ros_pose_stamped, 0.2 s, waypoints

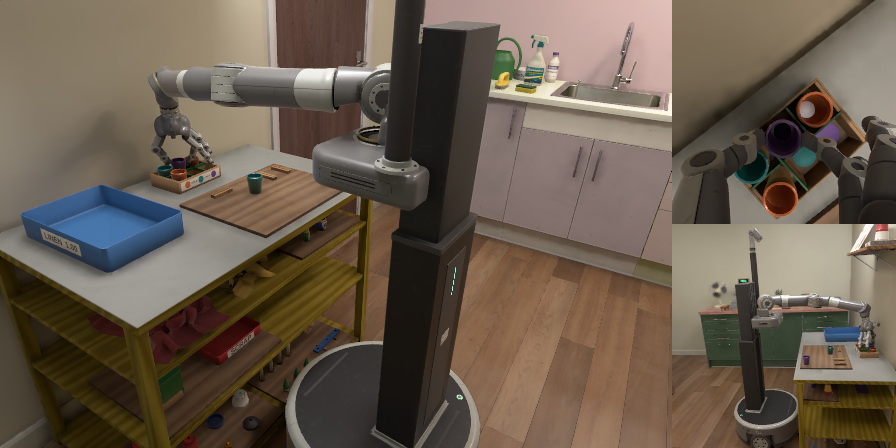R 866 -3 869, 20 -19 -96, -62 -78 2, 45, tips 0 -36 176, 30 106 170, 0 32 178, -30 106 170. Base. Camera -483 980 1433, 51 -73 -45, -82 -58 2
pose: {position: {x: 0.8656, y: -0.0033, z: 0.8689}, orientation: {x: 0.936, y: -0.324, z: 0.128, w: 0.055}}
gripper: {position: 0.0454}
thumb: {thumb_x: 0.0000, thumb_y: -0.0364, thumb_z: 0.1760}
index: {index_x: 0.0303, index_y: 0.1063, index_z: 0.1702}
middle: {middle_x: 0.0000, middle_y: 0.0323, middle_z: 0.1781}
ring: {ring_x: -0.0303, ring_y: 0.1064, ring_z: 0.1704}
base: {forward: 0.0000, left: 0.0000, turn_left: 0.000}

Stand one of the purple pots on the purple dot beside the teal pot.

pose: {position: {x: 0.8657, y: -0.0032, z: 0.8608}, orientation: {x: 0.936, y: -0.323, z: 0.129, w: 0.054}}
gripper: {position: 0.0299}
thumb: {thumb_x: 0.0000, thumb_y: -0.0328, thumb_z: 0.1756}
index: {index_x: 0.0303, index_y: 0.1062, index_z: 0.1703}
middle: {middle_x: 0.0000, middle_y: 0.0264, middle_z: 0.1769}
ring: {ring_x: -0.0303, ring_y: 0.1063, ring_z: 0.1707}
